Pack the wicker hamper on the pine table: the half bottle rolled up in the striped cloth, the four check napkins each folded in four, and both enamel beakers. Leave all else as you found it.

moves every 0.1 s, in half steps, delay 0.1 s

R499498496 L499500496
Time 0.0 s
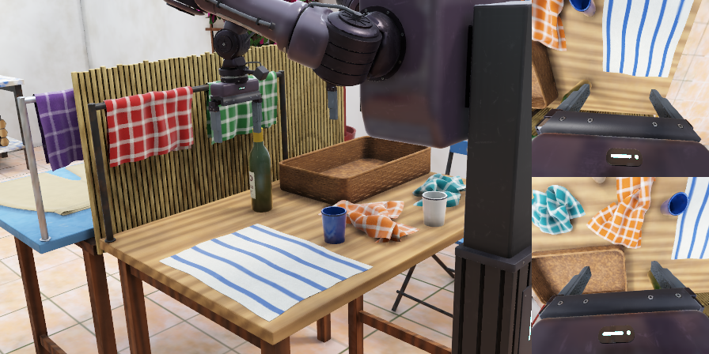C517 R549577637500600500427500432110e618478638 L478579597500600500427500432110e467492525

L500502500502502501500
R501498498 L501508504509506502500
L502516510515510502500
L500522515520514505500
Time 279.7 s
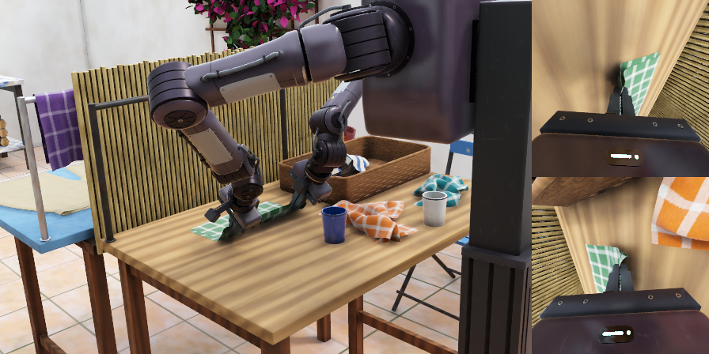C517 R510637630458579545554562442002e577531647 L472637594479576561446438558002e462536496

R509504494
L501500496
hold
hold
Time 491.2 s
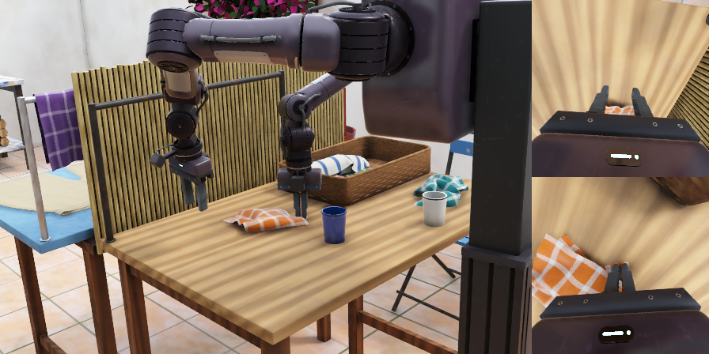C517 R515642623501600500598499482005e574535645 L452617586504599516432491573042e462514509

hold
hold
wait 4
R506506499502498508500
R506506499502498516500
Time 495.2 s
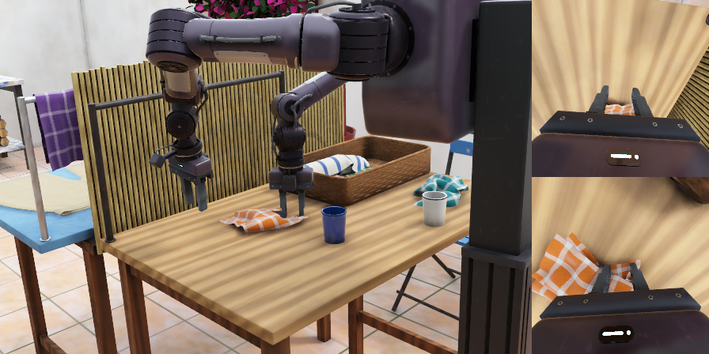C517 R509641625500600500598500482035e571535643 L452617586504599516432491573042e462514509

R506506499501500498497
hold
hold
R504508499
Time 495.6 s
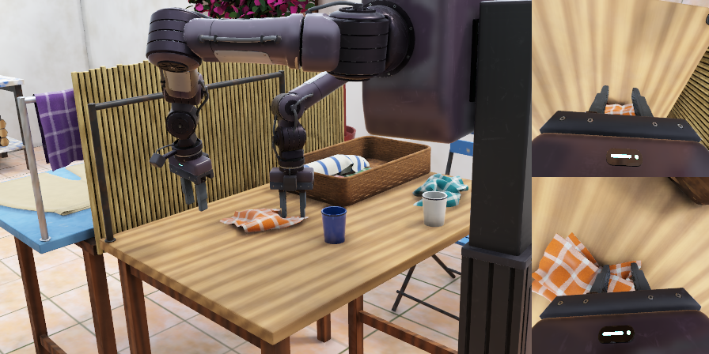C517 R510641625500600501598500482038e571535643 L452617586504599516432491573042e462514508

R504508499500500498493
hold
R508506498499500496495
hold
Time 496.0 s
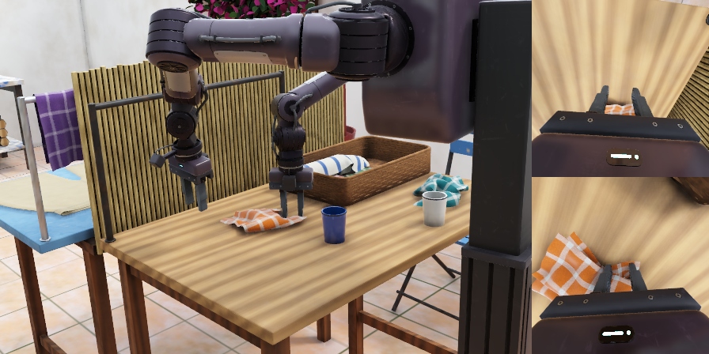C517 R509641625500600500598500482026e571535643 L452617586504599516432491573042e462514509

hold
hold
R508508498500500498494
hold
hold
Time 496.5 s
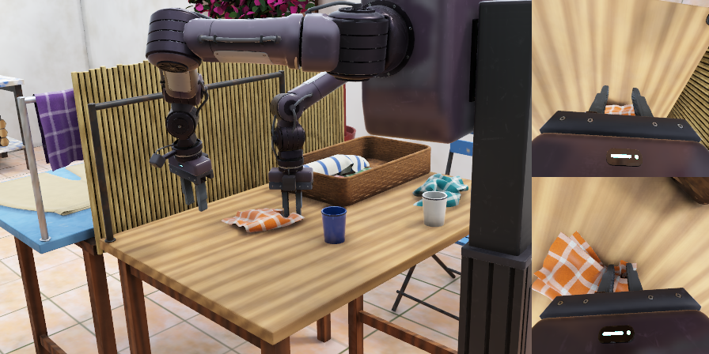C517 R509641625500600500598500482021e571535643 L452617586504599516432491573042e462514508

R508506498
R508506498501500498495
hold
R508508498
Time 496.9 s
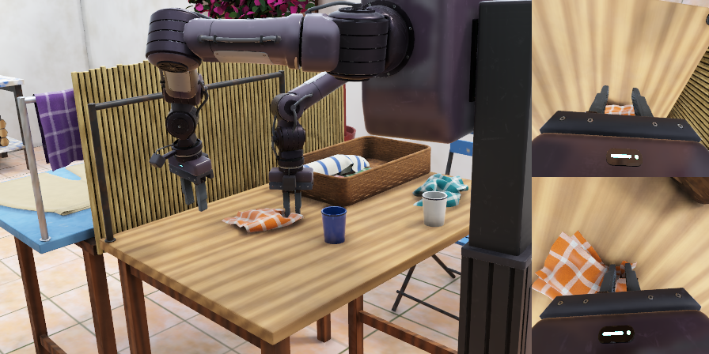C517 R509641624500600500598500482016e571535643 L452617586504599516432491573042e462514508

hold
R508506498499500496494
hold
R506508499500500498497
hold
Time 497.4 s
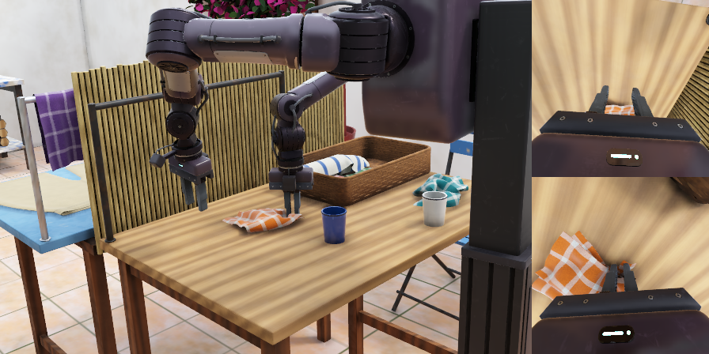C517 R509641624501600500598499482011e571535643 L452617586504599516432491573042e462514509

R506506500
hold
R506506499
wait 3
R506508499
hold
hold
R506506499
